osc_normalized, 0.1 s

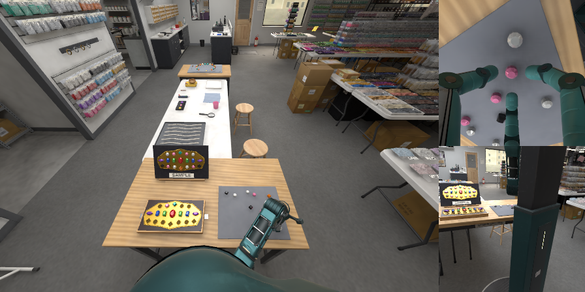R 262 -365 40, 0 0 -100, -19 98 0, 42, tips 0 -30 152, 26 15 152, -25 15 153. Base. Head -19 45. Camera 107 -26 833, 67 -24 -71, -33 -94 0

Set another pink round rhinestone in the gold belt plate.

[0.002, 0.000, -0.031, 0.000, 0.000, 0.000, 0.44, 0.000, 0.000, 0.000, -0.006, -0.005, 0.000, 0.009, -0.008, 0.000, 0.000, 0.000, 0.000, 0.000, 0.000]
